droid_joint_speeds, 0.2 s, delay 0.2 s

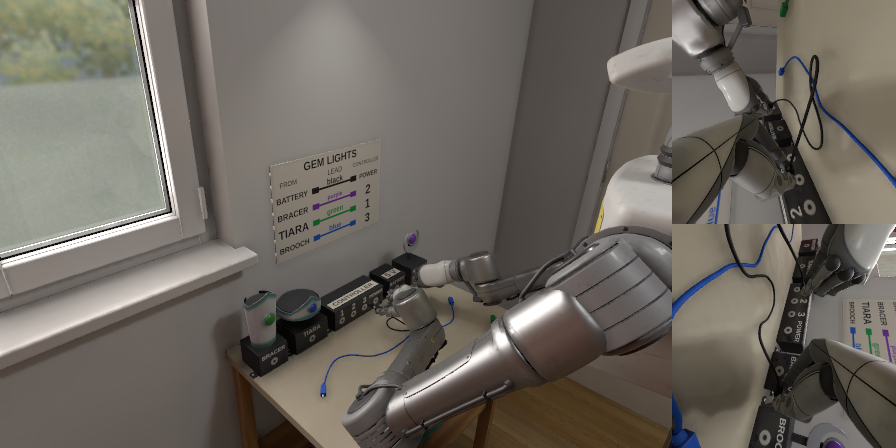R joints 8 47 -48 110 -24 -48 13, 586 -303 56, 60 -53 -60, 66 75 0, 0, tips 17 41 134, 17 63 135, 7 49 68, -11 46 60. L joints 37 22 -75 97 -12 -40 -4, 595 -100 67, 81 -2 -59, 3 100 1, 0, tips 16 -38 134, 17 -61 136, 7 -49 68, -11 -47 60. Torso joints 803. Base. Camera 68 752 777, 58 -71 -41, -78 -63 -1

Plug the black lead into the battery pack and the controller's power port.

[0.06, 0.27, -0.10, -0.04, 0.12, 0.73, -0.16, 1.00, 0.000, 0.000, 0.000, 0.000, 0.000, 0.000, 0.000, 0.000, 0.000, 0.000, 0.000, 0.000, 0.24, -0.08, -0.11, -0.36, 0.26, 0.48, -0.13, 1.00, 0.000, -0.002, -0.005, 0.000, 0.000, 0.000, 0.000, 0.000, 0.000, 0.000, 0.000, 0.000, 0.000, 0.000, 0.000, 0.00]
